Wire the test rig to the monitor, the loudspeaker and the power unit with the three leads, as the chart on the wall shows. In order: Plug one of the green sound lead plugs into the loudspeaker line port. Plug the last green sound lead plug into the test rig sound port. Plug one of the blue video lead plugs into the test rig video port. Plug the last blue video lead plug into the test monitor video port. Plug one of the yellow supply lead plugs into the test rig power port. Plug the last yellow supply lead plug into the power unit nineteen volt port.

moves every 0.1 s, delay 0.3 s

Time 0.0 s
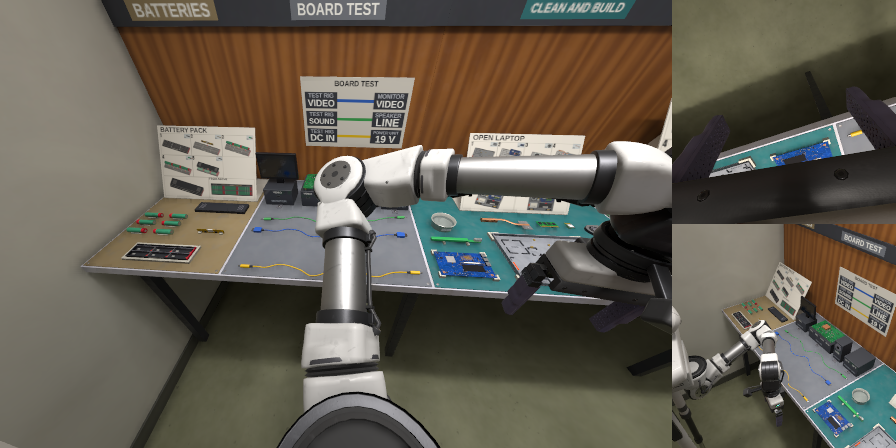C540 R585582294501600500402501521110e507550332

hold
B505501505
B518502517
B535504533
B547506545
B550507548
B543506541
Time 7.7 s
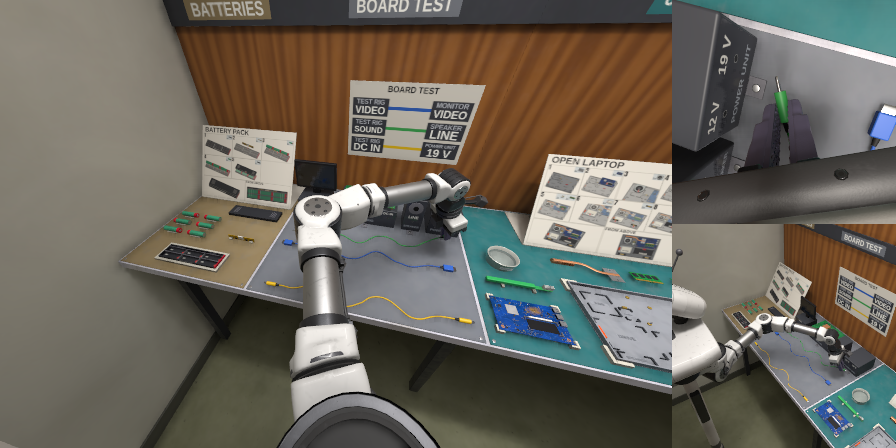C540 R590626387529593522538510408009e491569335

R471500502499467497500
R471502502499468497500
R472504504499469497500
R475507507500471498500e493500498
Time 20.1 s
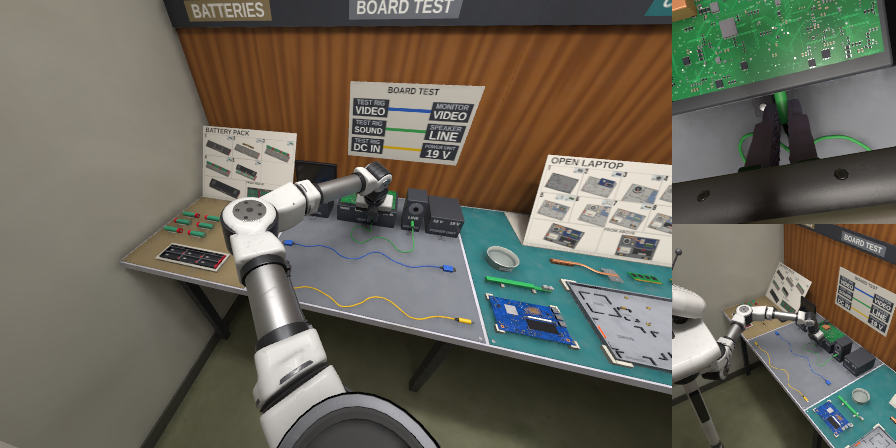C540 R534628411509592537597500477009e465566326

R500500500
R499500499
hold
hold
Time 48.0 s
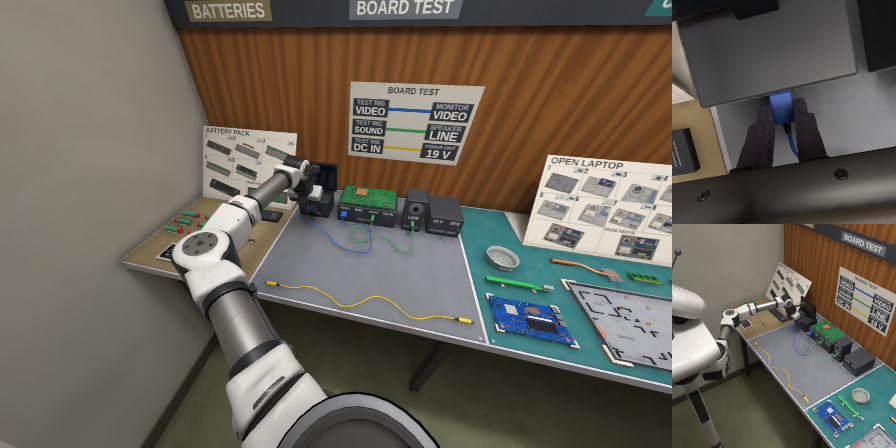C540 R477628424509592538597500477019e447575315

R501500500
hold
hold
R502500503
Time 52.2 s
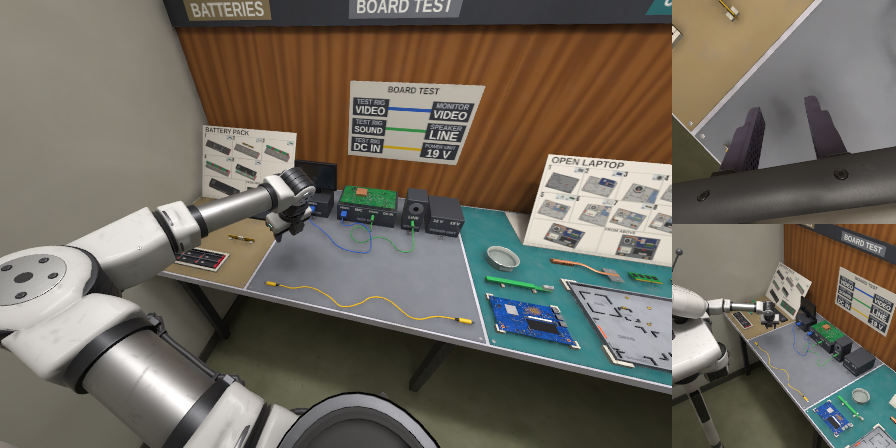C540 R461615368467590527563500577039e428551278

R492523471499478500500
R496521485499486500500
R499513495
R500505499
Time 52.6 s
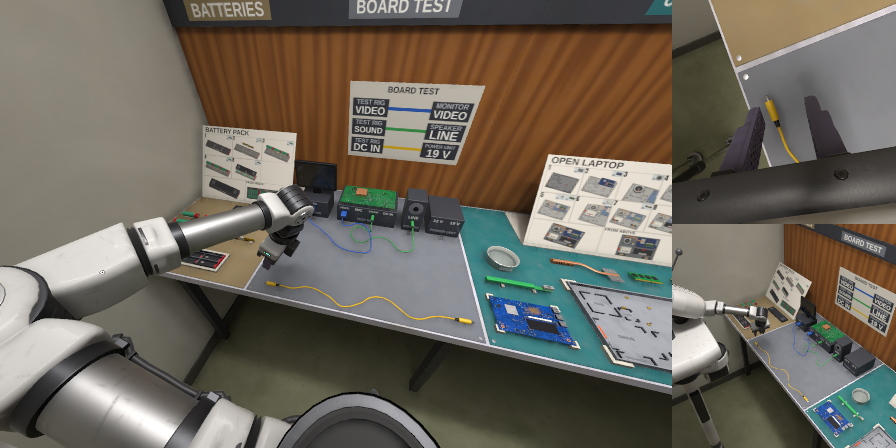C540 R457619350459590514531499595039e426550272

R500501500500500500500
hold
R500501500500500500492
R501508501
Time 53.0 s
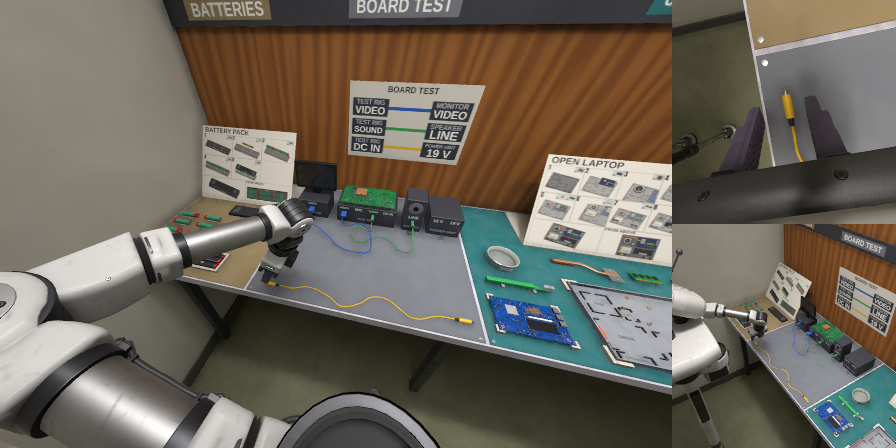C540 R456625346458590508519500598039e425552273

R501516501500501500488
R501523501
R501524500
R501520500
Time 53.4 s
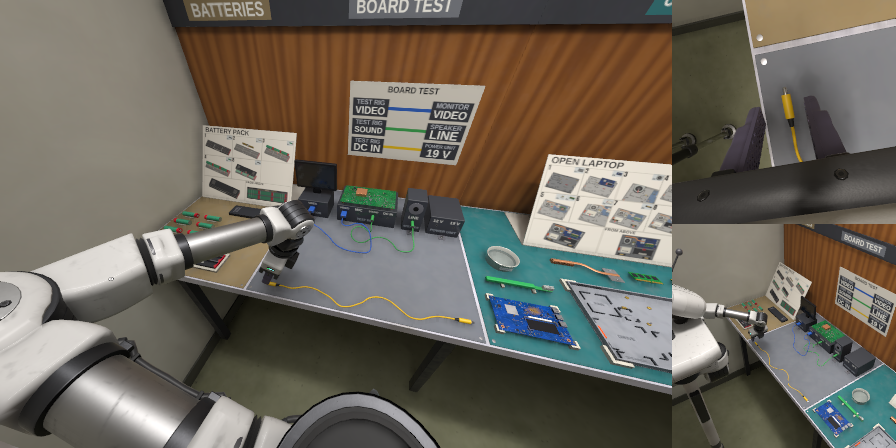C540 R456629347458590508519500598027e425553274

R501514500
R500508500
hold
hold
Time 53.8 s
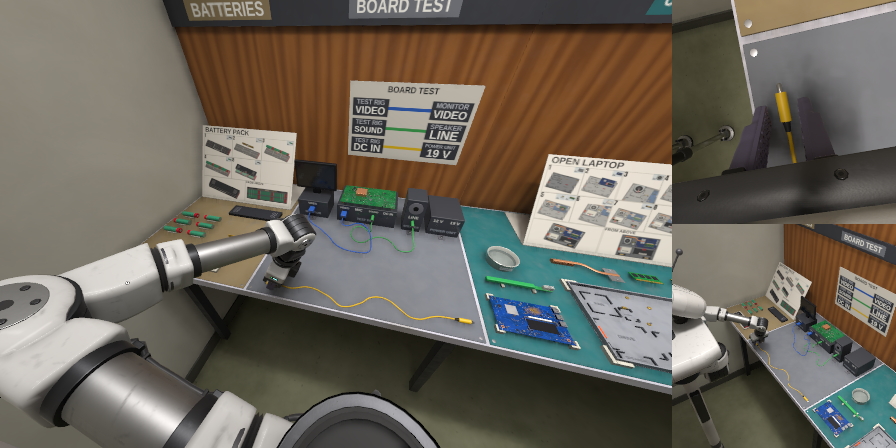C540 R456637347458590509520500598027e425558276

R500499500500500500473
hold
R500500500
hold
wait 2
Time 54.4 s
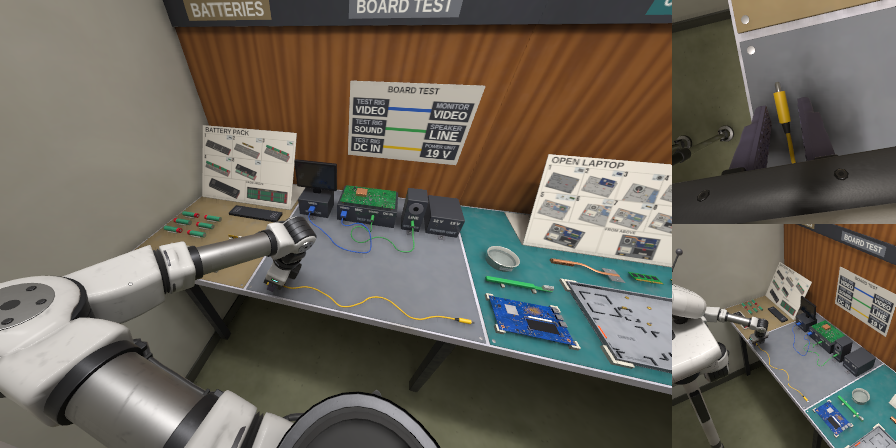C540 R456637347458590509520500598027e425558276

hold
hold
R500492500500505500500
R500483501500511500500
R501476502500519499500
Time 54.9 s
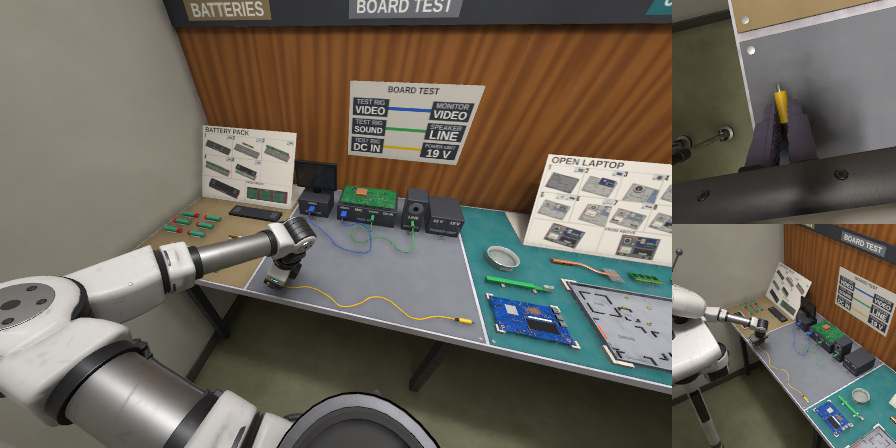C540 R456638347458590509520500598009e425558276

R503474503500525499500
R505471505500530500500
R510469507500531500500
R517470510500532500500
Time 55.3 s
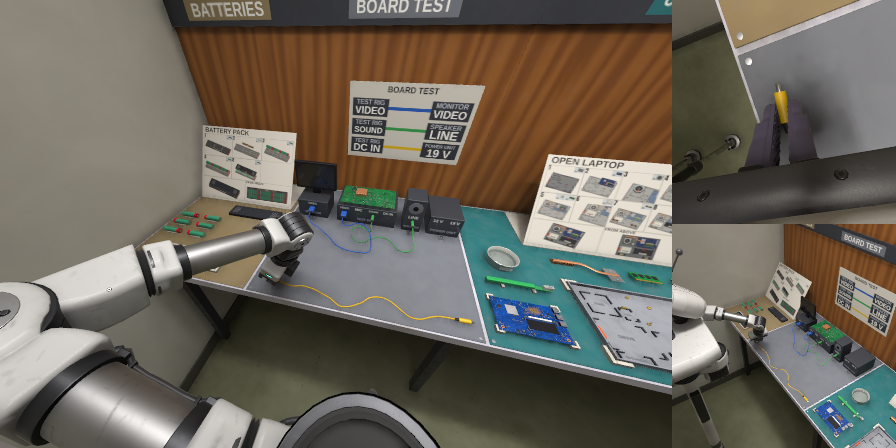C540 R457630347461591516538500592009e424555272

R524474513500532500500
R532481518500532500500
R540488521500532500500
R548494524500531499500
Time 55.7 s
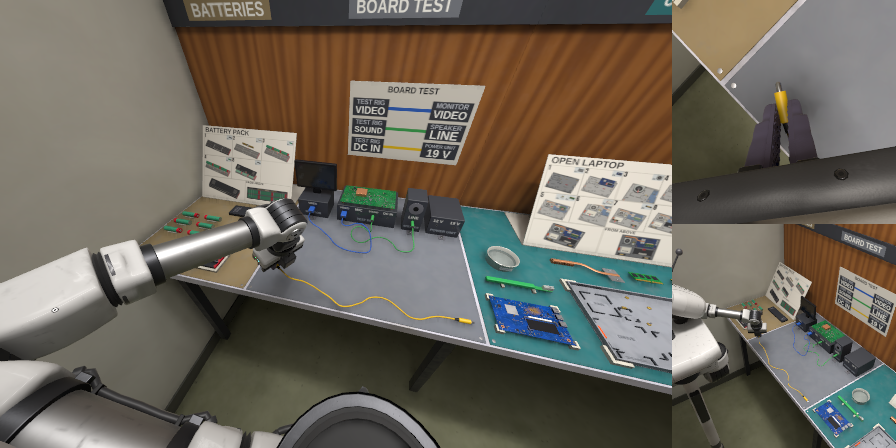C540 R462618351471590532574500567009e424550262

R552498526500530499500
R554500527500527500500
R554500527500524500500
R554500526500520500500
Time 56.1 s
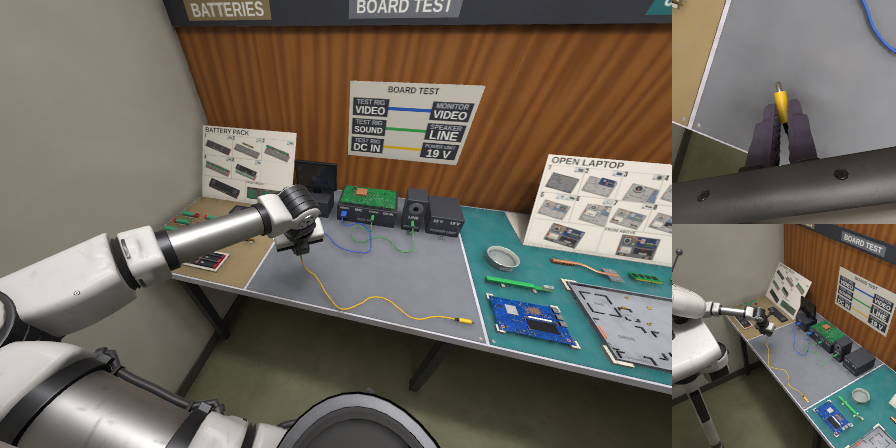C540 R482613361490591541597500523009e425552272

R554500526500517500500
R554499526500514500500
R554499526500511499500
R553500526500508499500
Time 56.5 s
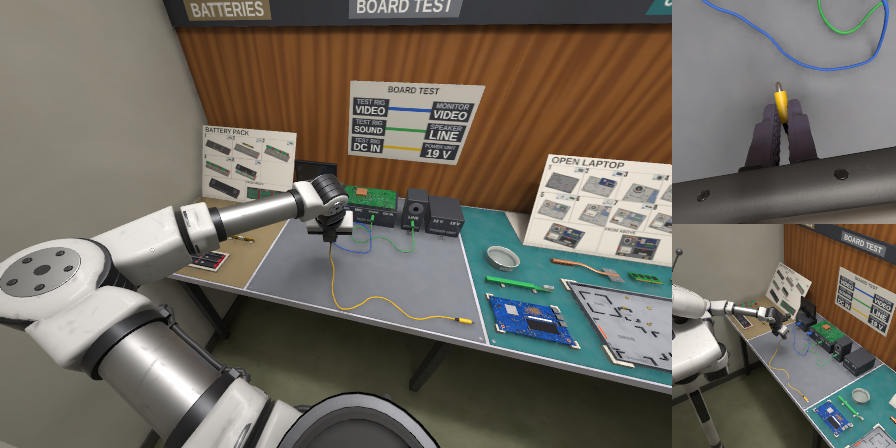C540 R504613372502591542600501494009e433554291

R552501526501506500500
R551503527501504500500
R549509527
R541520526500501499500
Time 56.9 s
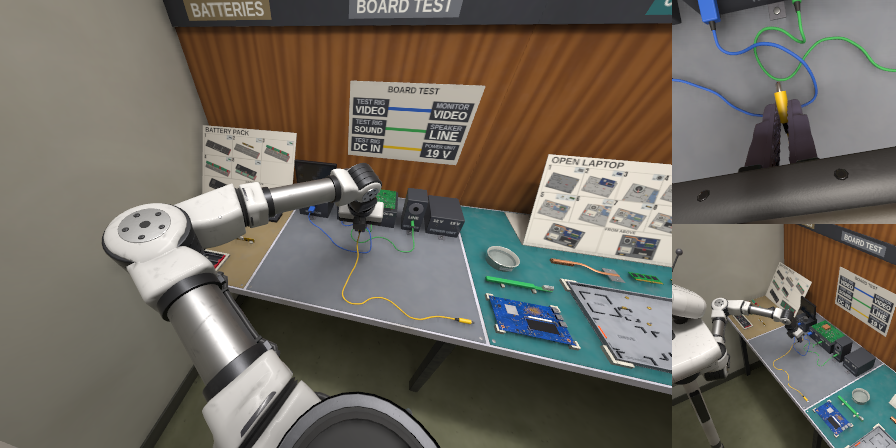C540 R525614383508591541598500481009e446555309

R531530523
R518531517
R508524511501500500500
R502513505
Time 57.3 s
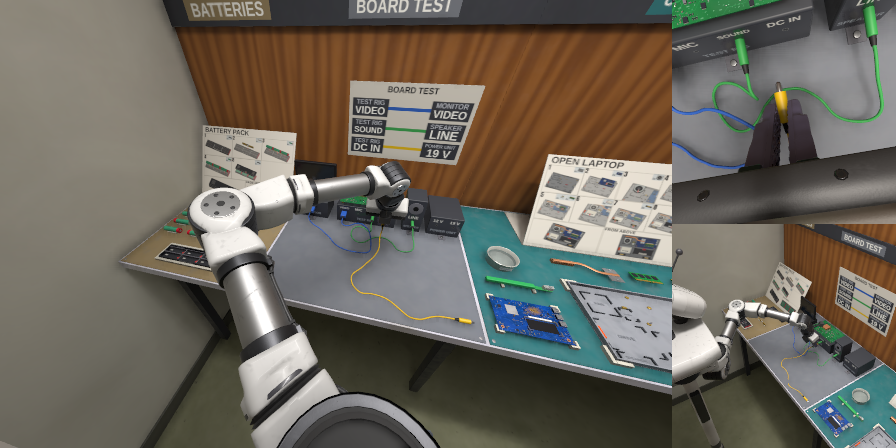C540 R543621394509591540598500478009e461560322

hold
hold
hold
R501500508
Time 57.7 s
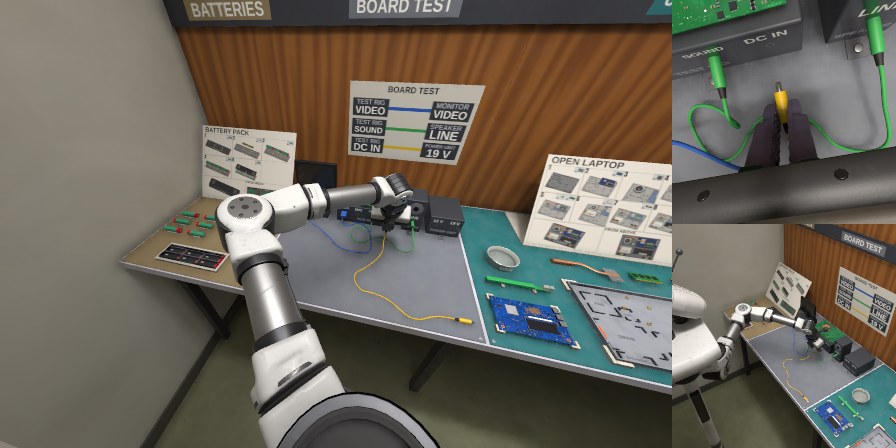C540 R545628397509591541598500478009e464563324

R503500516500501500500
R505501518
R504500516
R503499513
R503499511
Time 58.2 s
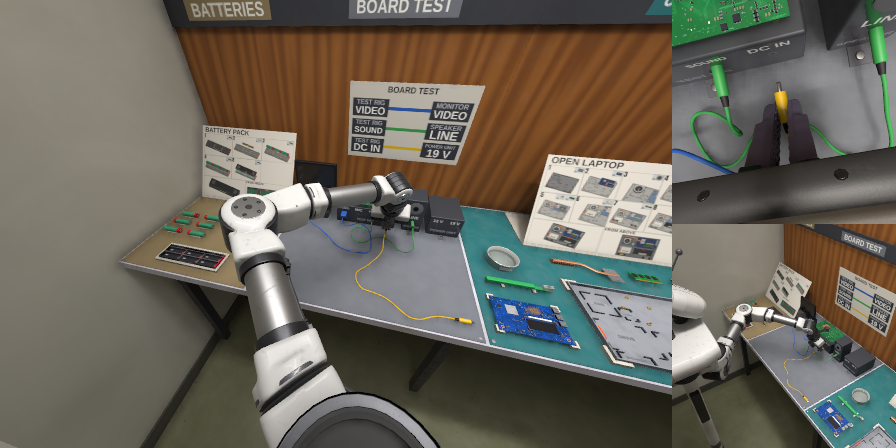C540 R546628401509591541597500477009e467565326

R503500509
R502500510
R502500511
R503501513
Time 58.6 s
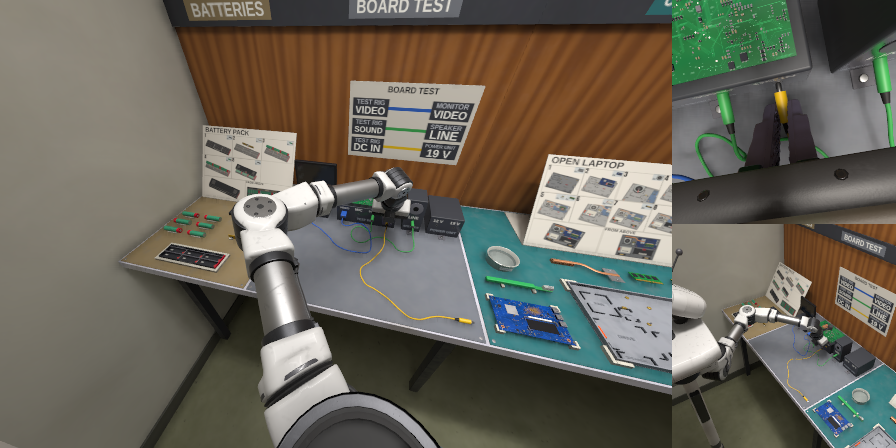C540 R547628406509591541597500478009e470565328

hold
R502500509503500499500
R501500506
R500500503
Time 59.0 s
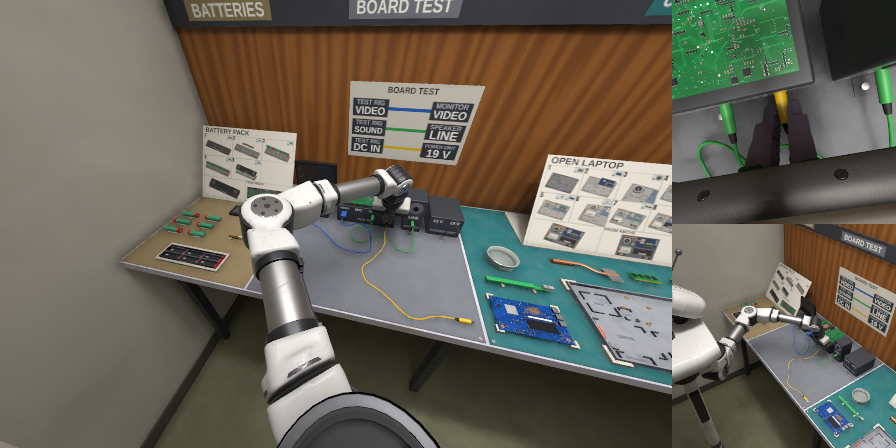C540 R547628408509592539597500477009e472566329

R500500501
R500500499
R500500499
hold
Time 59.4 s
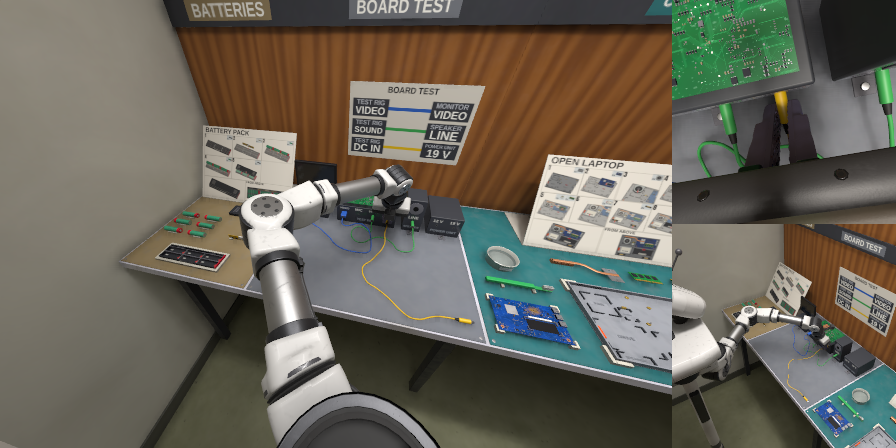C540 R547628408509591540597500477009e471566328

hold
R500500499500500500514
hold
hold
hold
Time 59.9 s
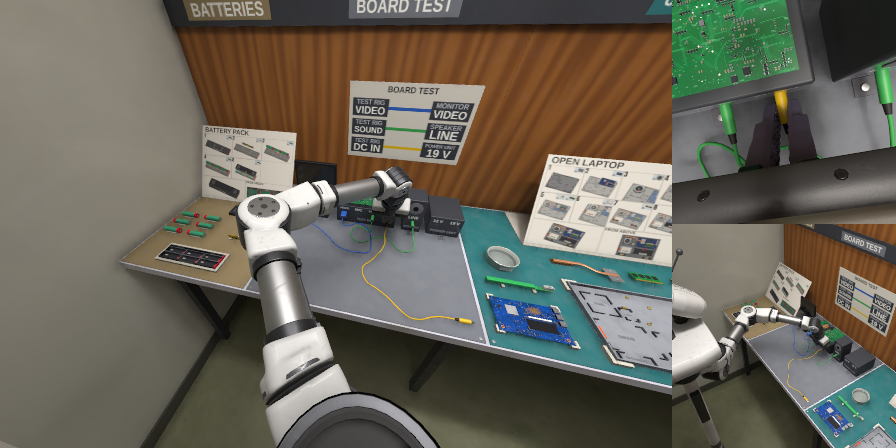C540 R547628407510590542597500477009e470566328

hold
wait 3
R499492494500501500500
R499483487500504500503
R502475476500511500500
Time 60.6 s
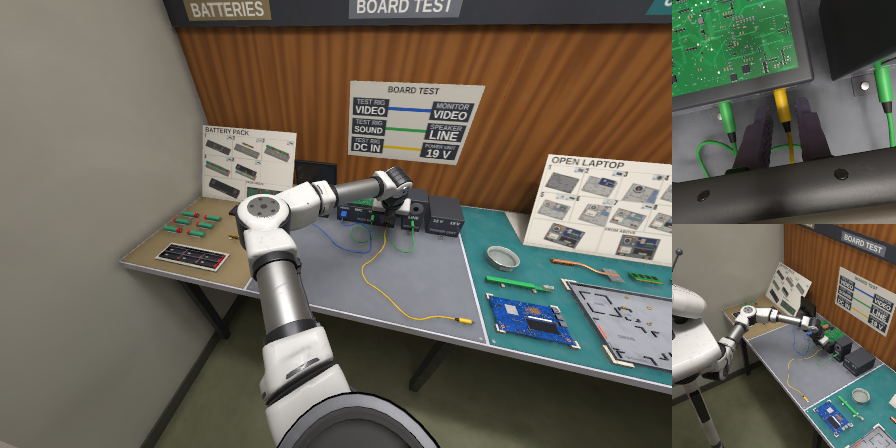C540 R547628407510590542597500477023e470566328

R506473465499519500507
R513477455499524500500
R518484449500526500503
R522493447500526500500
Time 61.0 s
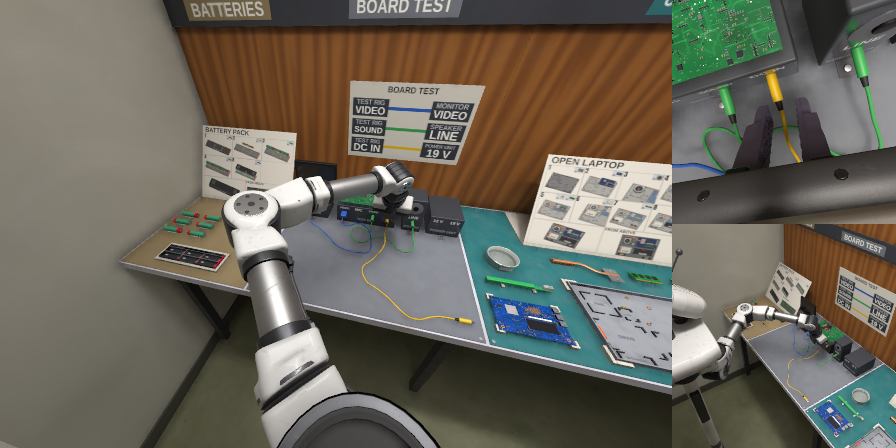C540 R548620400514590540595500467028e467563326

R524498447499527500504
R525501446499527500500
R525501446499527499500
R524501446499526500500
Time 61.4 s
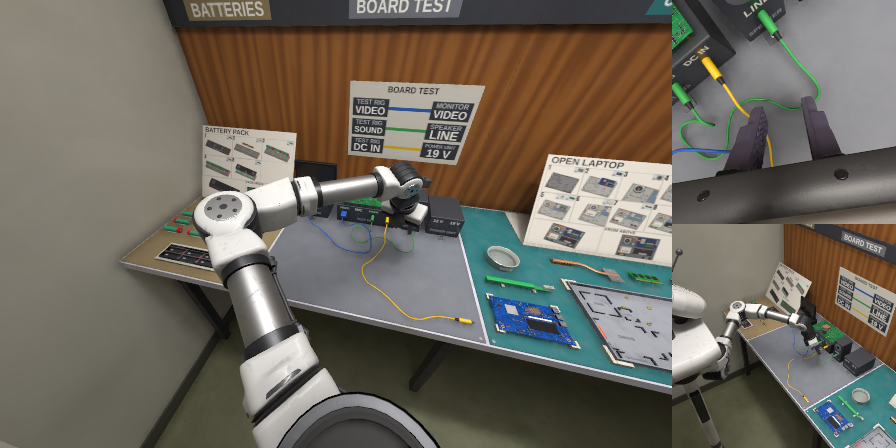C540 R557615377528591532574501433037e459560320

R524500446499526500500
R524501445499527500500
R524501446499527500503
R524501446500526500500
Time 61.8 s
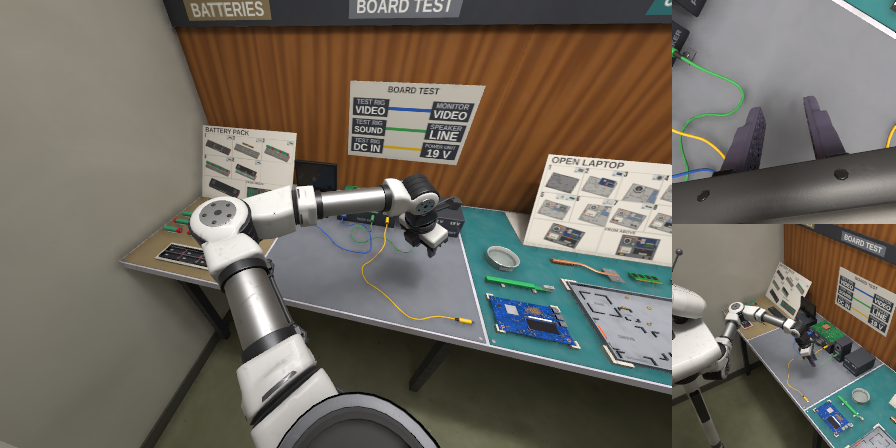C540 R567615355538591519544500410037e458562320

R523504447500526500500
R520512451499525499500
R517519459499523500500
R511522473499517500500
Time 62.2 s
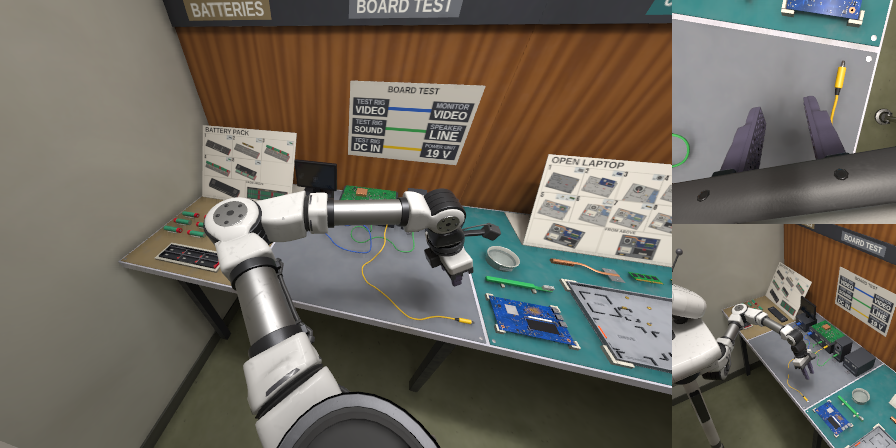C540 R577615333542591504508501400039e463565324

R505521486500511500500
R501513496500505499500
hold
hold
